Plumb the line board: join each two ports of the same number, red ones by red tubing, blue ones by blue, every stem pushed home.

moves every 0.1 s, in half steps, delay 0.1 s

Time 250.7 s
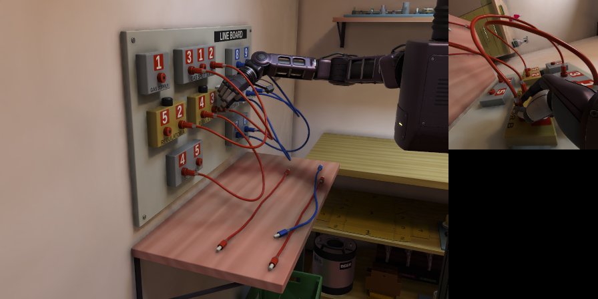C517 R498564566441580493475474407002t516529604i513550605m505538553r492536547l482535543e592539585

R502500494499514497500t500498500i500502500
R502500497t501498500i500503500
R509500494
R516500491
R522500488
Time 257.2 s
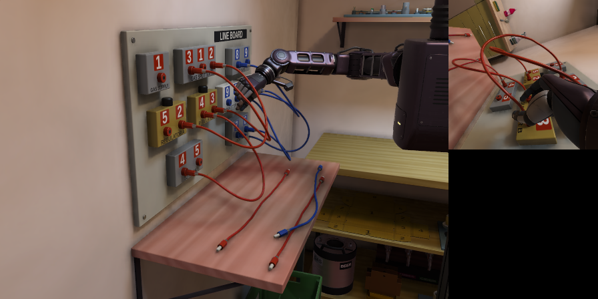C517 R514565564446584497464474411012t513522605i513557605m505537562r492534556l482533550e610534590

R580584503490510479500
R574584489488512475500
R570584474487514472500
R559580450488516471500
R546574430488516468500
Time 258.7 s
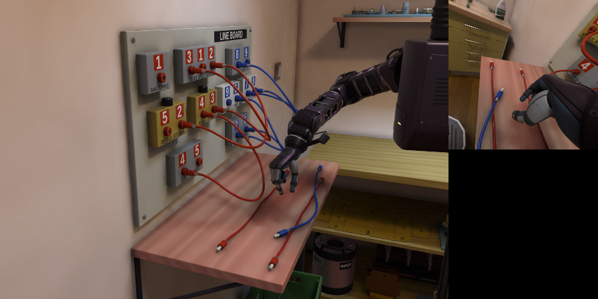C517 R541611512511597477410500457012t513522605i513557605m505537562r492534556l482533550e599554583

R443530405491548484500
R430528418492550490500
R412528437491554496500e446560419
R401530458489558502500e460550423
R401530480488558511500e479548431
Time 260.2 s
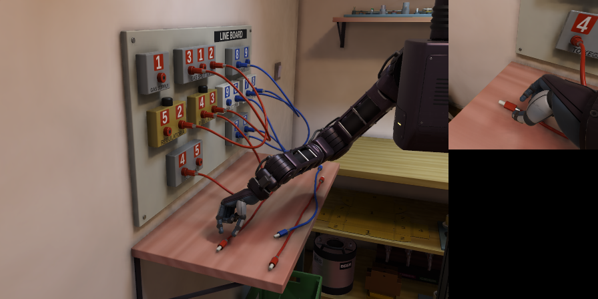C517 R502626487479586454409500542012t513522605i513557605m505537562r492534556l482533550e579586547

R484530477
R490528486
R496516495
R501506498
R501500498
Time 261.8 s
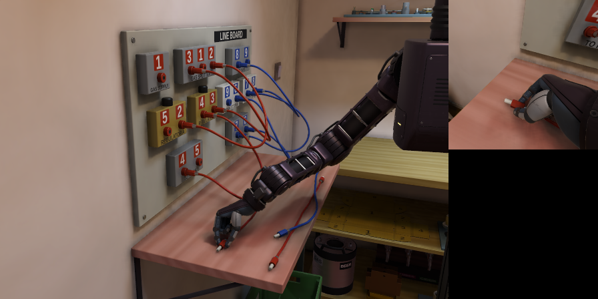C517 R499632483479586454409500542003t513528604i513550605m506537561r492534554l482533549e578588541

Rm500500497r500500498l501501498
Rr500500498
Rt501511497m500500497r500500498l500500498
R501496498t502512496i502488496r500500498l500500498
R508478498500502500500t502513496m500500498r500500498
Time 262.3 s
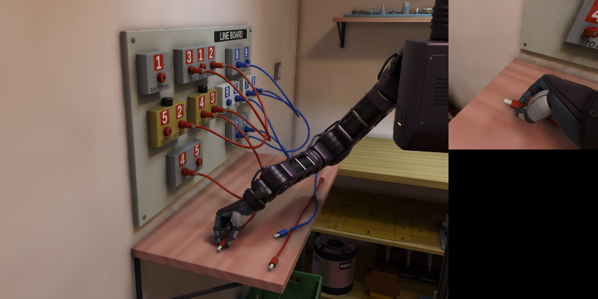C517 R499632483479586454409500542003t513528604i513550605m506537557r492534551l482534546e578588541

R516456498501504498500t502514495i502487495m500500498r500500498l500500498
R526430500501508496500m500500498r500500498e496486521
R531416504501512491500t501515495i502486495m500500498r500501498l500501498e488482521
R528430504501510491500t502518493i503483493m500501498
R519454501502508494500t503521492i504480491
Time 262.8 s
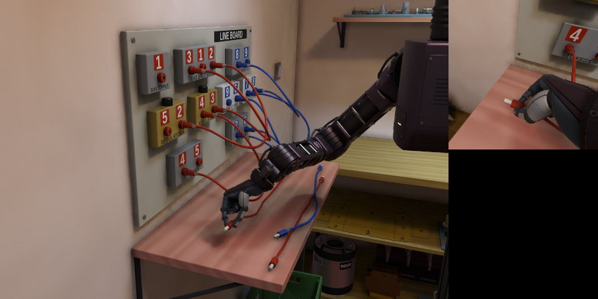C517 R504617484479587456412503547003t513528604i513550605m506537554r492534548l482534543e577586545

R514468500502508494500t503524490i504477489r499501499
R511464488t502516495i503484494e461460515
R511464488499504497500t501513496i502487496e416390550
R511470505502508494500t502514495i502486495r500501499e408358556
R512472515501512491500t502519493i503481492r500501500e426366535
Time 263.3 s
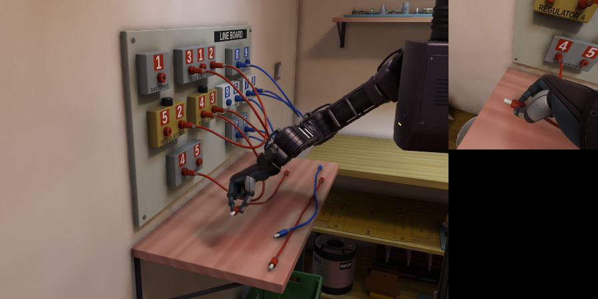C517 R508608483480588457415506552003t513528604i513550605m506538553r491535547l482535543e568576550

R513458506502514489500t503522491i504478490e428356507
R512442503503518488500t503525489i504475488e427336487
R511432505505522489500t504527487i505473486e439336472
R503422502504530486500t504528486i505472484
R488404499507540483500
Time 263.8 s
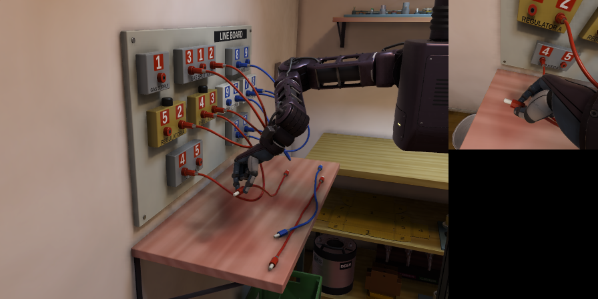C517 R510595486481591462425511565002t513529604i514550605m506538553r491536547l482535543e550538551

R472392496509550482500e479332416
R456390490510556485500e493342399
R448398485508560491500e504374392
R446406488507564497500e511402390
R443424498503562502500e513432398
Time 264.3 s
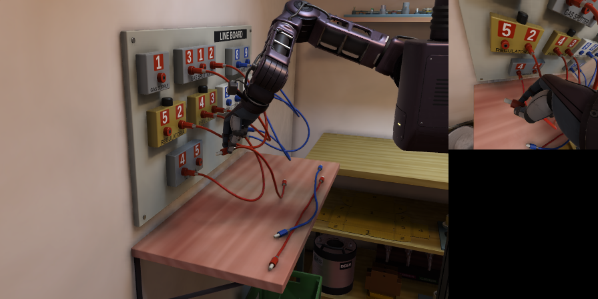C517 R500569486477595478465513593002t513529604i513550605m506538553r491536547l482535543e546500531

R441446513500562507500e511460411
R445478526498560513500e499494432
R448508535495560518500e488522456
R453522538491558521500e481538478
R455520535488552521500e482538483
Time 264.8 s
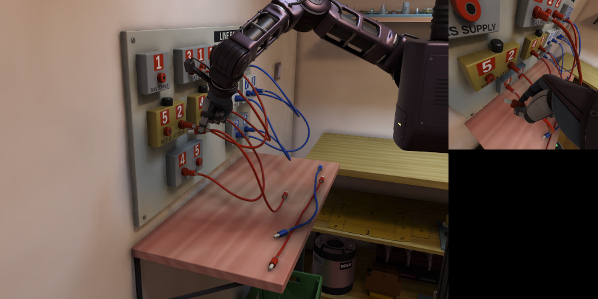C517 R485562492460592494518515597002t513529604i513550605m506538553r491536547l482535543e547493511

R459510526490542519500e491526475
R466504516492528516500e495518475
R478500507493516510500e496512485
Rt504525488i505475487
Rt503517494i503483493r500501499l500501500
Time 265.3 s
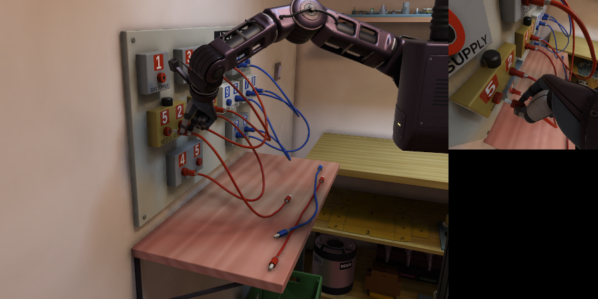C517 R476564497448585500542526587002t513529604i513550605m506538553r491536547l482535543e545500506

Rt502512496i502487495
hold
hold
hold
hold
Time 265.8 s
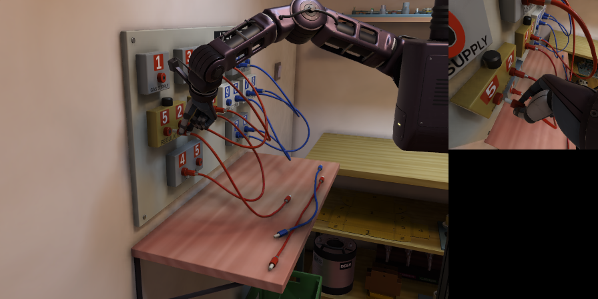C517 R475564498448585499542526587004t513528604i513550605m506538553r491537547l482536543e545500506

R504498501
hold
hold
hold
R499500497502492501500
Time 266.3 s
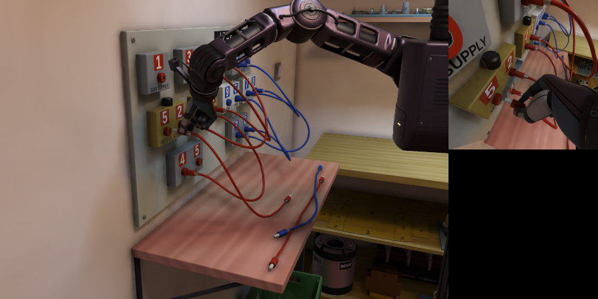C517 R476564498448585499542526587004t513528604i513550605m506538553r491537547l482536543e545499506

R498502496502484501500e500498514
R497500498
R497498501e497508512
R494498501500498500500e495512511
R493500503e493514510
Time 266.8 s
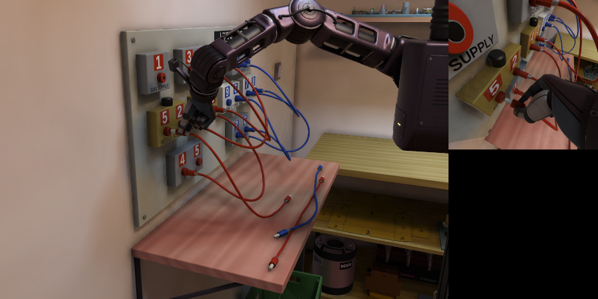C517 R475564498448585496536526590004t513528604i513550605m506538553r491537547l482536543e544500508

R493500503e494514508
R493498503e497512505
Rt503515495i503485494r500499500e496508502
Rt504518494i503482493
Rt504520492i504479491
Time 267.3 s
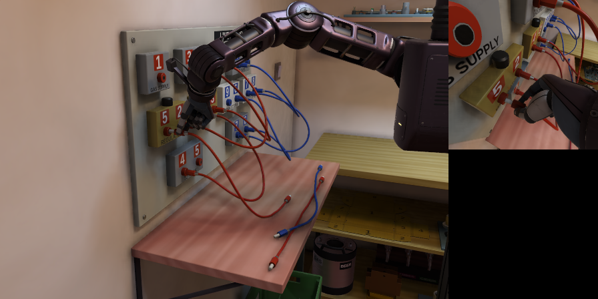C517 R473564498448585496535526590003t512528604i513550605m506538553r492536547l482536543e543503510

Rt505523490i505477489
Rt505526488i505474487
Rt506528487i506472485
R503500499
R508500496
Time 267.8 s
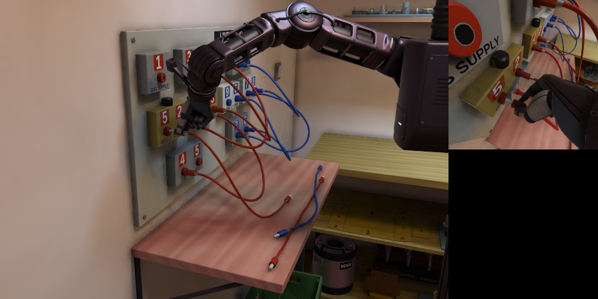C517 R473564498448585496535526590002t512529604i513550605m506538553r492536547l482536543e543503510

R512500493t505527487
R514498493t503519492i504480491r500501500e504486493
Rt501512496i502487495
hold
hold
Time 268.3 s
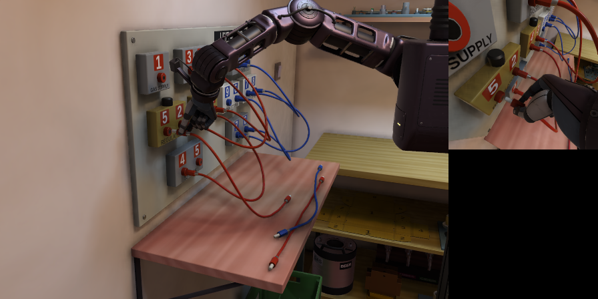C517 R475564497448585496535526590003t514528604i513550605m506538553r492537547l482536543e544500510

hold
hold
hold
R501500498496498492500
R499500502493494486500
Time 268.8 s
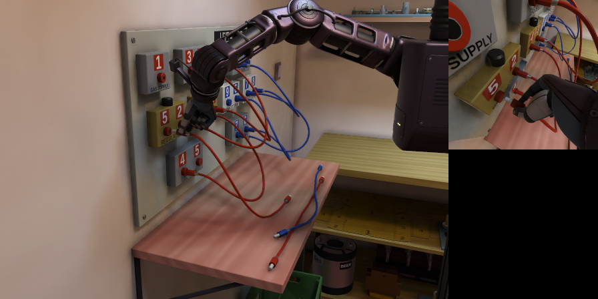C517 R475564497448585496535526590004t514528604i513550605m506538553r492537547l482536543e544500510

R498500503496494488500
R496500502499498494500
R496498499
R494498501
R493498503
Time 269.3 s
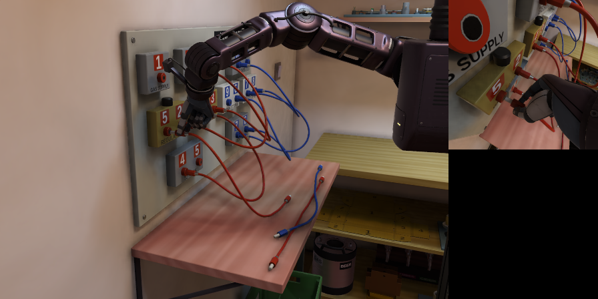C517 R474565498455589492535526590004t514528604i513550605m506538553r492537547l482536543e543503511

R493498503
hold
hold
hold
R494500501t501514495i503486494
R491500503
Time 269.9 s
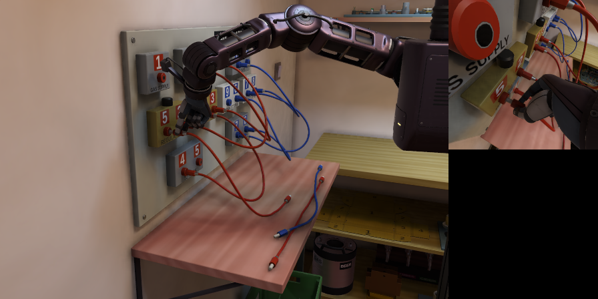C517 R473564499455589492535526590004t514528604i513550605m506538553r492537547l482536543e543504510

R487500506t501516494i503484493
R484500506t503519493i503480492e498510489
Rt504521491i504477489e501504488
Rt505524489i505474487
Rt506527487i506472485
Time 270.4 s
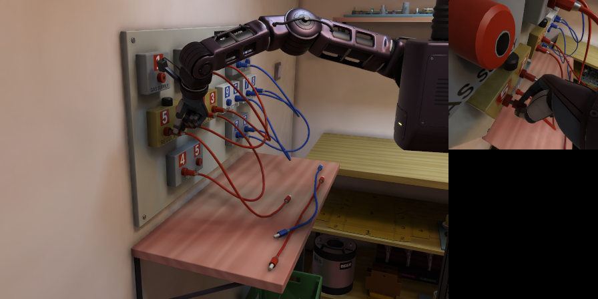C517 R471565500455589492535526590003t511529604i513551605m506538553r492537547l482536543e542506508

Rt507529485i507469483
hold
hold
R498500499t504517493i504481492
R502500497t500502500i500498500
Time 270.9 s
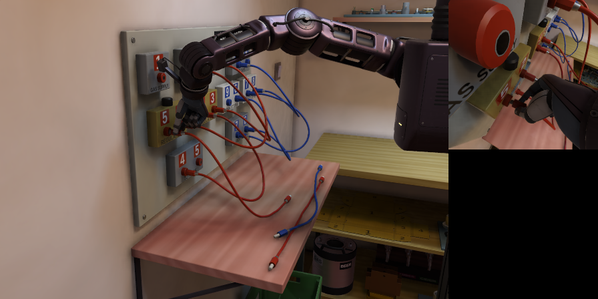C517 R471565500455589492535526590002t512530604i513551605m506538552r492537547l482536543e542506508

R504498498t500498500i500502500
R504498498t499498500i500502500
R509500494
R516500491
R524500489e503488514
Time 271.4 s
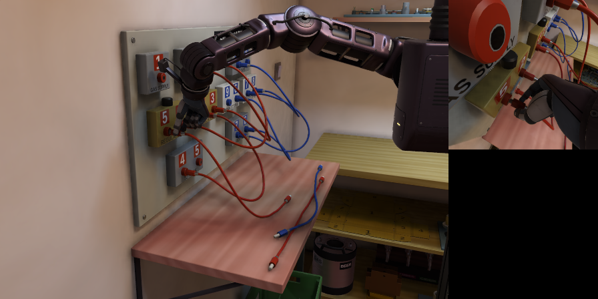C517 R472565499455589492535526590006t511527604i513554605m506538553r492537547l482536543e543505509

R525502488e503490517
R518502491
Rt501498500m500500502r500500501l500499501
R502498497m500498504r500498504l500498504
Rm500499507r500497505l501497504
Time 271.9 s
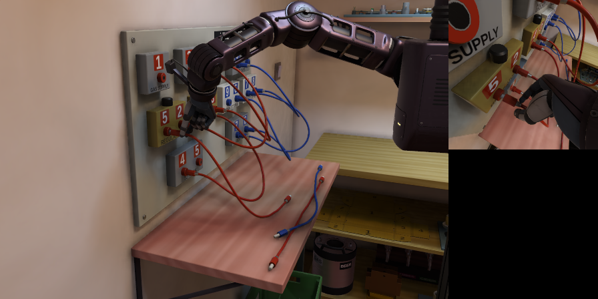C517 R475565497454589492535526590007t511526604i513553605m506538553r492537547l482535543e543502511

Rt501504500i500496500m499499508r500498507l501498506
Rt501504500
Ri500495500
Rt500503500i500495500m500500501
Rt500503500i501495500
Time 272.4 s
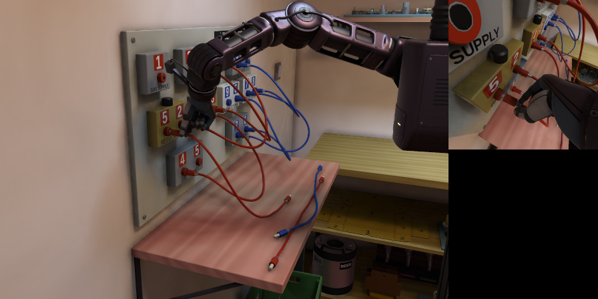C517 R475565497455589492535526590001t513529604i513550606m505537562r492534555l482533550e543503511

Ri501494500
Rt500503500i501494499
Rt500504500i501493498
Rt500505500i501493498
Rt500505500i500497499
Rt501506498i502491497
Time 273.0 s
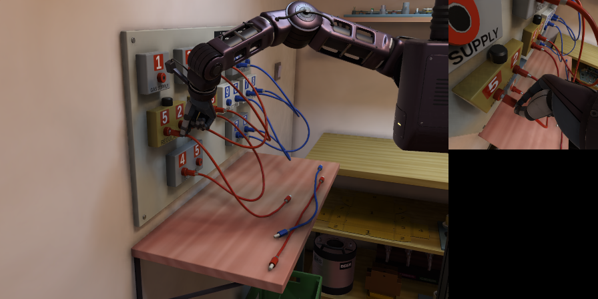C517 R475565497455589492535526590000t512531605i513547606m505536562r492534555l482533550e543502511

R501500498t502517493i504479492m500500498r500500498l500501498
Rt503525487i506470485m500500497l500500498
Rt503527487i506469484r500500498l501500498
Rt503529486m500500497r500500498l501500498
Rm500500497r500500498
Rr500500498l500500498
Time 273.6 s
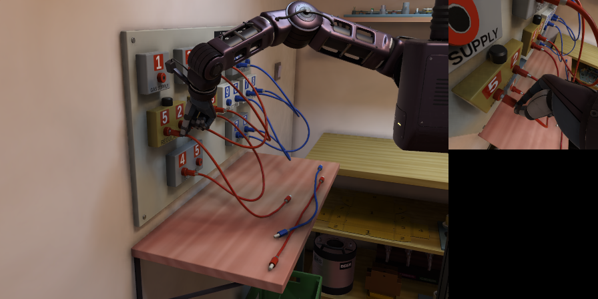C517 R476565497455589492535526590000t513531605i514545606m505537559r492534553l483533548e543502511

R499500497m500500497r500500498l500500498
R497500498r500500498
R488502504m500500498r500500498l500500498
R477502509m500500498r500500498l500501498
R472504513
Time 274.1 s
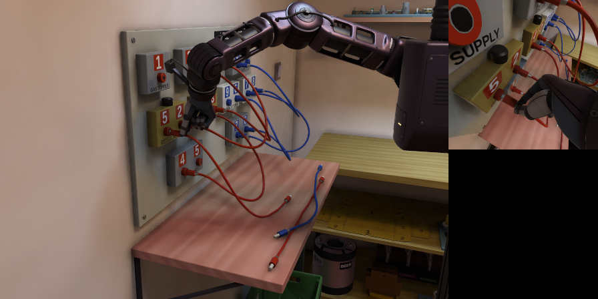C517 R475565498455589492535526590000t513531605i514545606m505537555r492534550l482533545e543503511

R470504516m500501498r500501498
R470502516l500501499
hold
Rr499501499
hold
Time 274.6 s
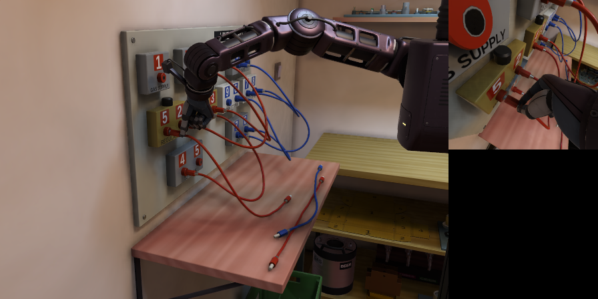C517 R474565498456589491535526590000t509536603i514543606m505538553r492535547l482535543e542507509

hold
R470502513r500501500e502498494
R467502514e501500491
R464500515e503502492
hold
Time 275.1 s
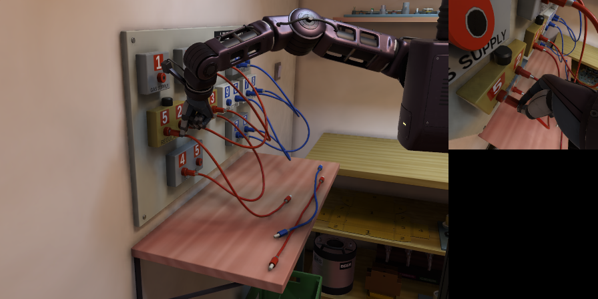C517 R474565498456589491535526590000t509536603i514543606m505538553r491536547l482535543e542507508

hold
R473504511
R481504507
R492502502
R502502497
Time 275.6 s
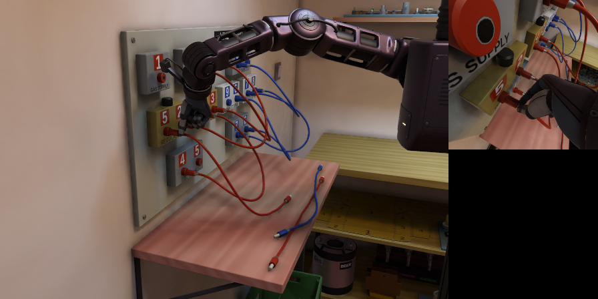C517 R473565498456589492535526590000t509536603i514543606m505538553r491536547l482535543e542507508

R509500494e506480516
R509500494
R508500496
Rt506525488i505476485
Ri505476485
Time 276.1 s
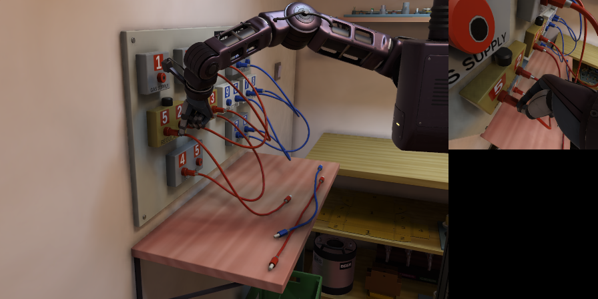C517 R473565498454589492535526590000t509537603i515539604m505538553r491536547l482535543e543503510

hold
R504498498500500500500t507524488
hold
Rt507524488
hold
R506500499
R503498499500500500500
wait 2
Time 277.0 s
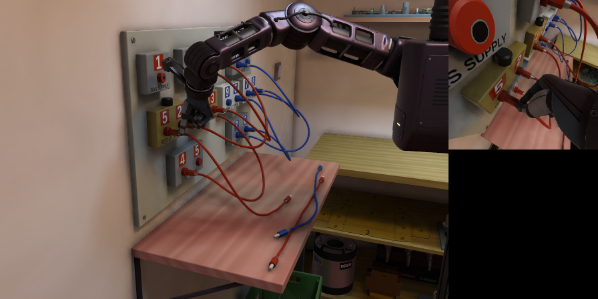C517 R473564498454588492534526590000t509538603i515537604m505538553r491536547l482535543e543503510

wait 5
Rt507523488i505478486
Rt506514494i503487493m500500503r500500501l500500501
Rt504498499i499504500m500498506r500498505l501499505
Rt504488501i498515502m500499506r500497506l501497505
R503500499t505488501i498515501m500500505r500498506l501498506
Ri498517502m500501505
